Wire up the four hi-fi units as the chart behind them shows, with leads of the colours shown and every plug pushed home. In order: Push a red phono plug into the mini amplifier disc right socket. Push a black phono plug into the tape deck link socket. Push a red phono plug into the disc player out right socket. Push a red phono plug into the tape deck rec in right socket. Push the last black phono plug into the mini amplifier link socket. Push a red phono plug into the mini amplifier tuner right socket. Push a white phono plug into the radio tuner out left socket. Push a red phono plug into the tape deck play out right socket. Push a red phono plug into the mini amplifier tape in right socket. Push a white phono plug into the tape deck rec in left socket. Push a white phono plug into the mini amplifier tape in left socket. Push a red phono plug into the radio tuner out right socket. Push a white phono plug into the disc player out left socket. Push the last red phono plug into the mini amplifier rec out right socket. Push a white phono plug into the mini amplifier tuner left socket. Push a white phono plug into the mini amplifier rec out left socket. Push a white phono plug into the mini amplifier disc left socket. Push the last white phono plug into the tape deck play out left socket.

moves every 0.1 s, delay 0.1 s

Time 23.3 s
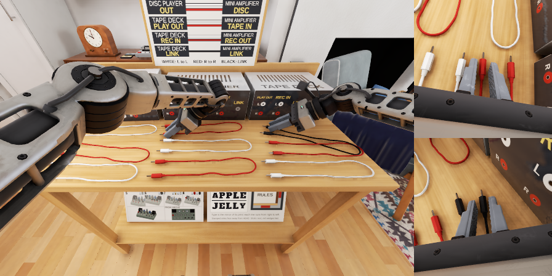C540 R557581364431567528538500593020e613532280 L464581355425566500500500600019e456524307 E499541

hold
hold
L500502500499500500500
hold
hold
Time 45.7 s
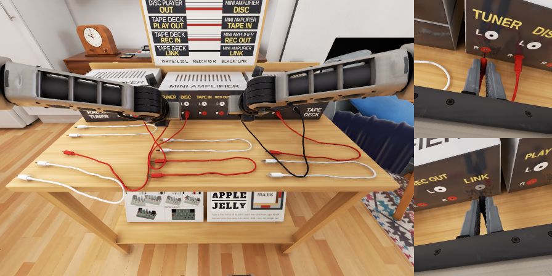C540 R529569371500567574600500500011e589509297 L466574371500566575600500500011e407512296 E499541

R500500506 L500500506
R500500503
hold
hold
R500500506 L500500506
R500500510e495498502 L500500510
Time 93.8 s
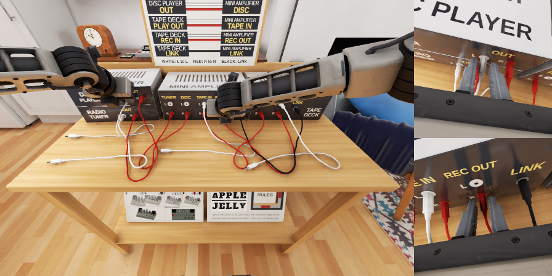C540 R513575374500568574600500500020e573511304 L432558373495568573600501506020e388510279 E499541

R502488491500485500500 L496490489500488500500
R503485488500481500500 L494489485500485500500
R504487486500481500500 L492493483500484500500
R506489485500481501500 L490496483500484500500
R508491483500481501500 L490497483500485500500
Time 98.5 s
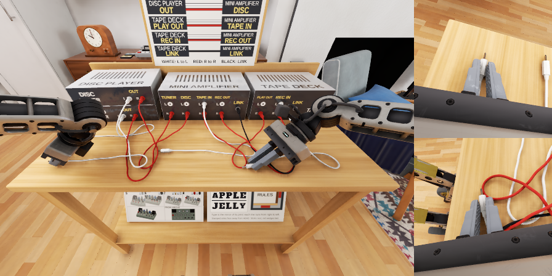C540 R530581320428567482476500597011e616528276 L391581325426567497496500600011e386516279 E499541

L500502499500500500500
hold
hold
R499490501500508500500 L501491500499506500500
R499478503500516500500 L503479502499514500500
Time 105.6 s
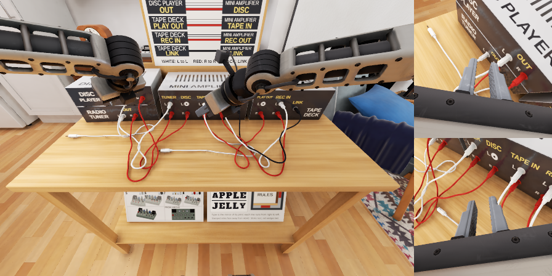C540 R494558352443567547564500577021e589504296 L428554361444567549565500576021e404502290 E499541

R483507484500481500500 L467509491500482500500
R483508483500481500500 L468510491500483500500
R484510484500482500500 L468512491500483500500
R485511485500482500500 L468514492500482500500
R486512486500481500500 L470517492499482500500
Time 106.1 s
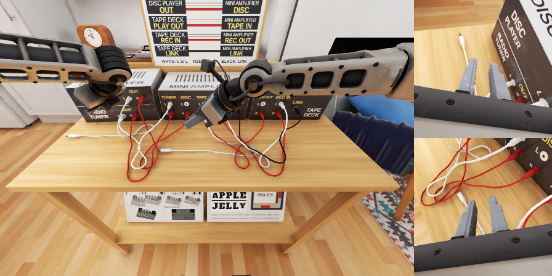C540 R484563343430567522530500595021e587516300 L408560356430567525534500594021e400506290 E499541

R487514486500481500500 L474521493500482500500
R488516487501482500500 L477523494500483500500
R490518490501484500500 L484523495500485500500
R493518493500488500500 L491521497500489500500
R497511497500493501500 L497512499500494501500
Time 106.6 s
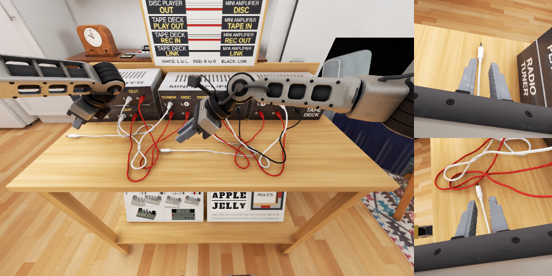C540 R478570336426568500501500600021e583527303 L396570353426567504505500600021e400513292 E499541

R499504499 L499504500
R500500500500500500500
hold
R498500500 L498500500
R488502499 L488501500
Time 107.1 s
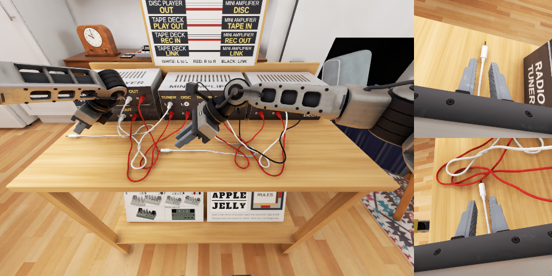C540 R477573335426567496495500600021e582530304 L395574353425567500500500600021e402515293 E499541

R477505499e480498507 L478505500500499500500
R475512498e478500507 L476512500
R480517498e482505505 L481518500500499500500e496506498
R489516499e491507502 L490516500500499500500
R497512500e496506501 L497512500500499500500
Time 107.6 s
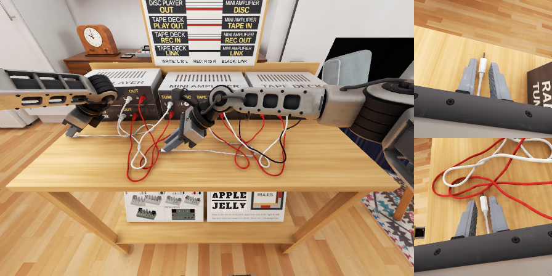C540 R468578335426567496495500600021e573531307 L386578353425567499498500600021e399517292 E499541

R500507500e499505500 L500506500
hold
hold
hold
R500502500500500499479 L500502500500500499479
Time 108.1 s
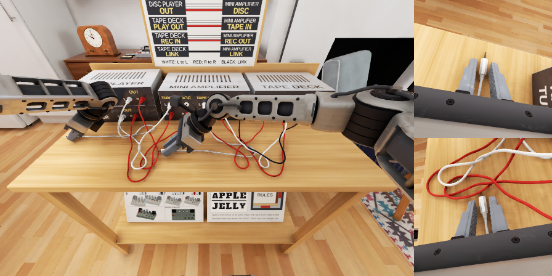C540 R467581335426567496495500600020e572533307 L385581353425566498497500600020e399518293 E499541

hold
hold
hold
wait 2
R503499500 L501491497499506500500
R507497500 L504480494499513500500
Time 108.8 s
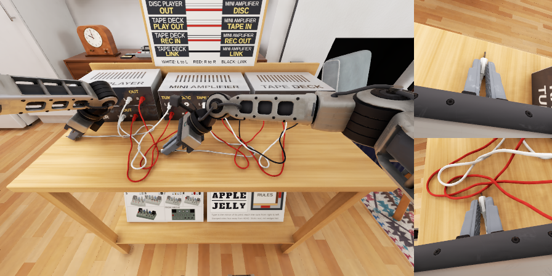C540 R467581335426567496495500600011e572533307 L385581353426567499498500600010e399518292 E499541

R512494501 L510469493500516500500
R513490501500501500500 L518466492500516500500
R511478502500508501500 L525469493500515500500
R509466503500515500500 L530473495500515500500
R512461505500518500500 L534477498500515500500
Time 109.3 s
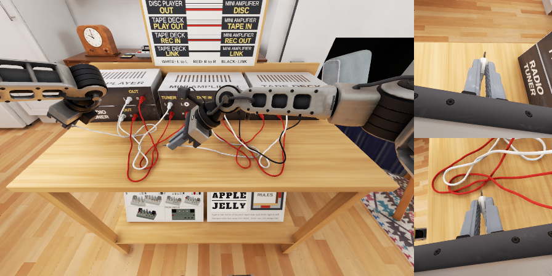C540 R473574335426567502503500600011e578529305 L394565349428567520528500596010e391509283 E499541

R518463507500518500500 L537481499499515500500
R526467510499518500500 L540485500499515500500e509486502
R531471512499518500500 L540488501500515500500
R535476513500519500500e520470479 L541490503500515500500
R537481514500519499500e519474479 L541493504500515499500
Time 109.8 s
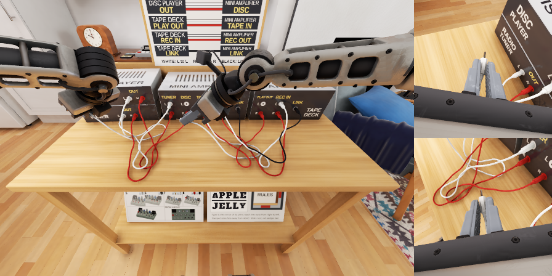C540 R486555340431567527536500593011e588509298 L415556348437567540554501584010e394502283 E499541

R539485515500518499500e520481479 L542495504500516499500
R540489516500518500500e519486480 L542496505500516500500
R541493516500519500500e518490481 L542497506500516500500
R542496516500519500500e516494483 L542499507500515500500
R542499516499518500500e515497484 L542501507500515500500
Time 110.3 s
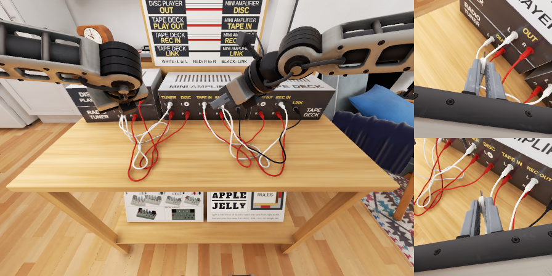C540 R507549349445567549566500575011e598499287 L438553351451567556576501565010e402499287 E499541

R542501516499518500500 L541502508500516500500
R542504517500519499500 L541503509500516499500
R541506517500519499500 L541504510500515499500
R541509517500519500500 L541506512500515500500
R540512518500518500500 L540508513500516500500e518502510
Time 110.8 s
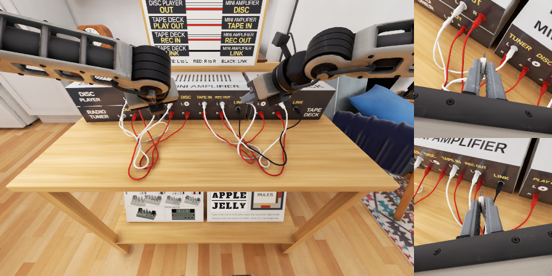C540 R530550357465568565588500548011e606499279 L461555356469567568591501541010e411499294 E499541

R538516518500518499500 L538510515500516499500
R535519517500519499500e505514503 L535512517501516499500
R529522515500519500500 L529516519501516500500
R521523514500518500500 L521516520500515500500
R510517511500515499500 L511512517500513500500
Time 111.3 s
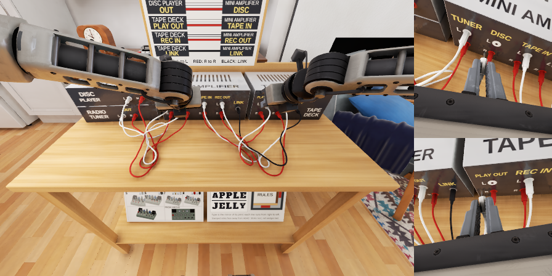C540 R549560366489568573599501514011e608506280 L479562365490567574599501512010e420503299 E499541

R503510507500512500500 L503506512500510499500
R501504503501507500500 L500502506500506499500
hold
hold
hold
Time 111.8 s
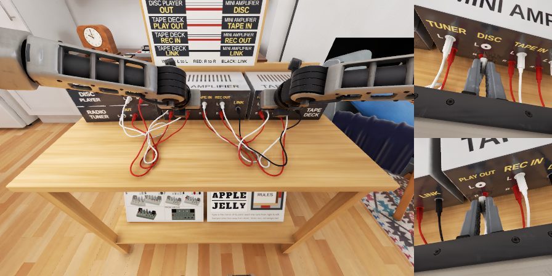C540 R551564369500567574600500500011e605507285 L481564369500567574600500499010e418507300 E499541

R500499504 L500500503
R500499507 L500500507
R500500509 L501500509
R500500509 L500500509
hold
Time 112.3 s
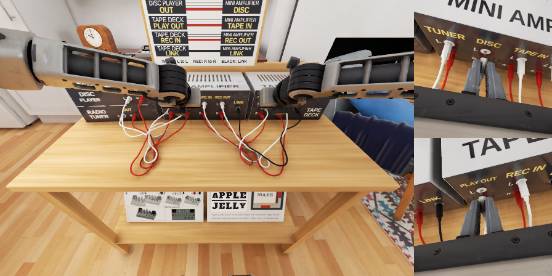C540 R551564372500568574600500500011e604507286 L481564372500567574600500500010e419507300 E499541

R499500503 L500500503
L500500502
hold
L500500502
R499500506 L500500506
R499500510 L500500510
R499500511 L500500511
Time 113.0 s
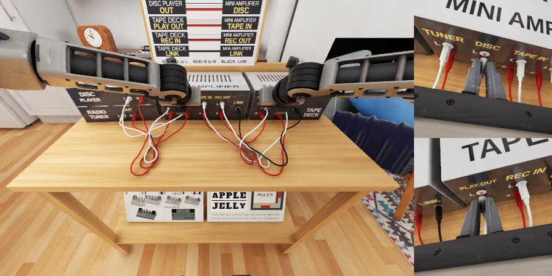C540 R551564374500568574600500500011e602508287 L481564374500567574600500500010e420508301 E499541

R499500511 L500500511
R500500511 L500500511
R499500508
R500500505 L500500504
R499500502 L500500501
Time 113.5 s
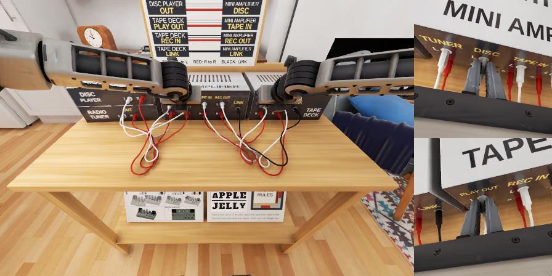C540 R551564375500568573600500500011e602508288 L481564375500568573600501500010e421508302 E499541

R499500501e500497499
hold
hold
hold
R499500501500500500510 L500500501501500500510
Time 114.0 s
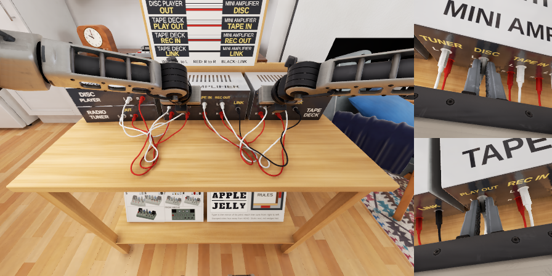C540 R551564375500568574600500500011e602507288 L481564375500567574600500500010e420508301 E499541

L500500500
R500500500
R500499499 L499499498
R500494495500498500500 L497494495500501500500e495493496
R502488491500496500500 L494488491500503500500e489489492
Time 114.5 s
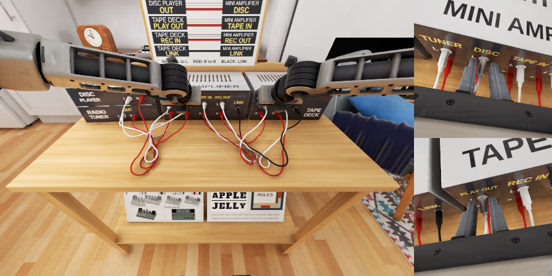C540 R551564375500568574600500500021e602507287 L481564375500567575600500500020e420508301 E499541

R506483485500495500500 L485482484500504500500
R509481480500496500500 L477480478500504500500
R510481477500496500500 L470480474500504500500
R512484477500496500500 L467483474499504500500
R513486477500496500500 L465485474499504500500e459496467
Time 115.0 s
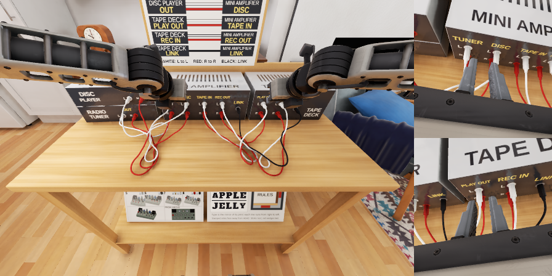C540 R554556366495568573600500507021e610505278 L472555365505566575600500493020e406503292 E499541

R514486476500496500500 L464486475500504500500e461499464
R514487476500496500500 L463487475500504500500e462504462
R515488476500496500500 L463488475499504500500e464509460
R515489476500496500500 L462489475499504500500e467513457
R515489476500496500500 L462489475500504500500
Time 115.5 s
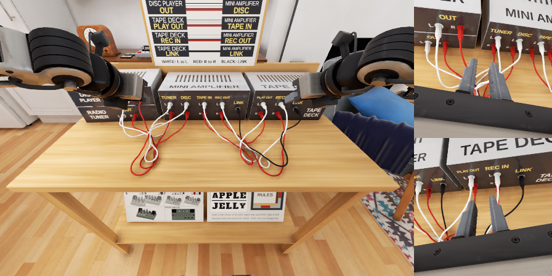C540 R562548353489567573599500515021e620509263 L452548351511567574599500485020e385504273 E499541

R515489476500496500500 L462489476500504500500
R516490476499496500500 L462490476499504500500
R516491476499496500500 L462491476499504500500
R516491476500497500500 L463492477500504501500
R515492479500497500500 L470493482500503501500
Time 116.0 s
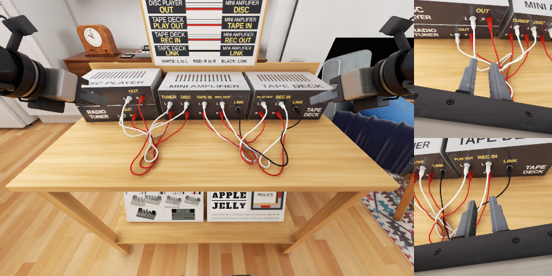C540 R570542339483567572597500523021e627519247 L431542338517567573597500478020e371517248 E499541

R512494483 L478496487499502500500
R507497491499499500500 L488498494
R502499497
R500500500500500500500 L500500500500500500500
hold
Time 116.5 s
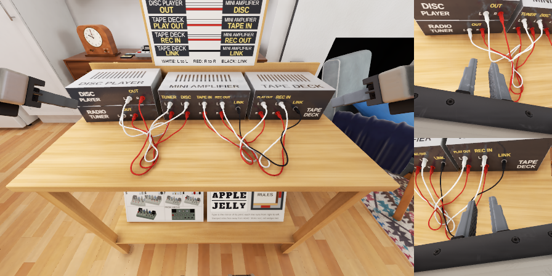C540 R575539332481567571597500526021e629527240 L421539332519567572597500474020e369526238 E499541

L500500500
hold
hold
hold
hold
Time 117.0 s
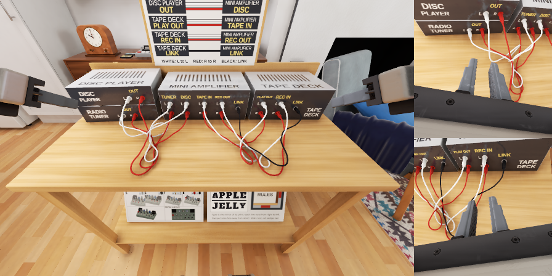C540 R575539332481567572597500526021e629527240 L421539332519567572597500474020e369526238 E499541

hold
hold
hold
hold
hold
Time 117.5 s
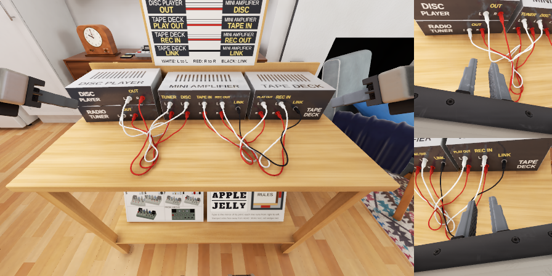C540 R575539332481567572597500526021e629527240 L421539332519567572597500474020e369526238 E499541

done
